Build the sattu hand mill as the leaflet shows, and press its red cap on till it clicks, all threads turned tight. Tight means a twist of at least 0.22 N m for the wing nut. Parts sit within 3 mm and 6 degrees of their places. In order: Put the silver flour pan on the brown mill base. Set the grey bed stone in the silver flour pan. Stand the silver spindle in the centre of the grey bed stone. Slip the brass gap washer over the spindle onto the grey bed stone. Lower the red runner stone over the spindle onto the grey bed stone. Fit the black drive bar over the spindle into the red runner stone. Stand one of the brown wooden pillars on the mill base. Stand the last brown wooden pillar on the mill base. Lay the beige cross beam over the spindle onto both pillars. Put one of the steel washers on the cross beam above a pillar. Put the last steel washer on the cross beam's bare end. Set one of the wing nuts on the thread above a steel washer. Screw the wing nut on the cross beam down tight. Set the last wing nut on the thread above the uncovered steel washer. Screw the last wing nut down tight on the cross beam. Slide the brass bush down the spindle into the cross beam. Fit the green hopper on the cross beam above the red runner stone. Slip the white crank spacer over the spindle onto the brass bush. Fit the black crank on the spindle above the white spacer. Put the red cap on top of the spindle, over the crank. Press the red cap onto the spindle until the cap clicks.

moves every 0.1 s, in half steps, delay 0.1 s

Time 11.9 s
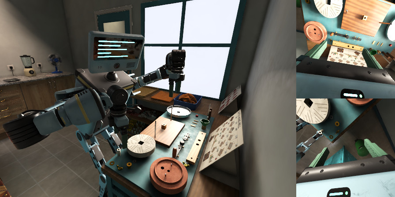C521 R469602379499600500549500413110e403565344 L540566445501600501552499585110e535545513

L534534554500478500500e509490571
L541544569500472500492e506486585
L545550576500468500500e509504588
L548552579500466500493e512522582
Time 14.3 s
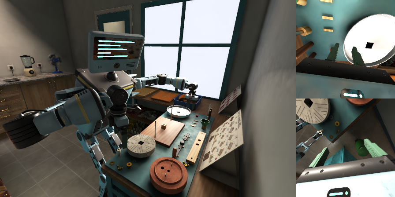C521 R469602379499600500549500413110e403565344 L601637542500600501420499561040e532574577

L510562516500486500500
L503546506
L500524500
hold
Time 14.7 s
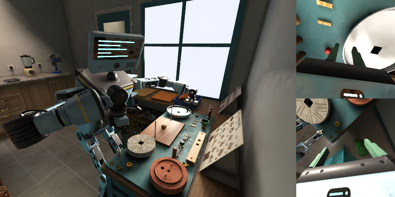C521 R469602379499600500549500413110e403565344 L603650546499600501415499553040e534579576

hold
hold
hold
L504512496499500499500
L506522491499500499460
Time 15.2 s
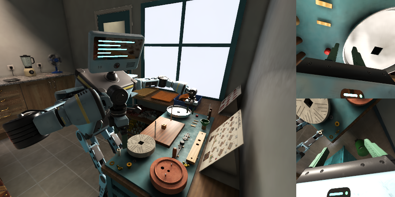C521 R469602379499600500549500413110e403565344 L603650545500600500415500553040e534579575

L503518494
hold
hold
hold
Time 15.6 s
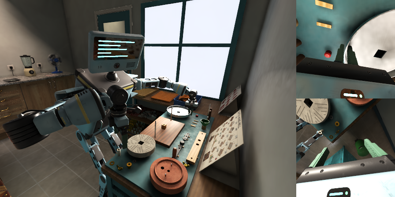C521 R469602379499600500549500413110e403565344 L604653544500600500415500553006e534580574

hold
L500496500
L500476500
L499452499
L496424496e497470506
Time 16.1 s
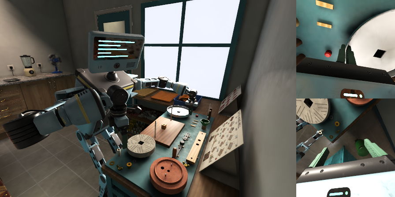C521 R469602379499600500549500413110e403565344 L604652544501600500415501553005e534580575

L491404489e494462506
L486396480
L482400473
L477408463
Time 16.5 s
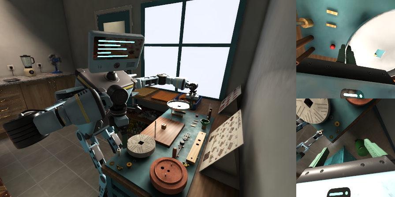C521 R469602379499600500549500413110e403565344 L602632542502600499415502553005e532573577

L470412453
L464418442
L460426438
L456436431e507472479
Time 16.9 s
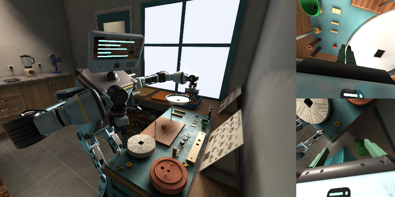C521 R469602379499600500549500413110e403565344 L596613532502600500415502553005e532567577

L453444425e507470476
L452450421e508472472
L450454420e511470463
L450456420
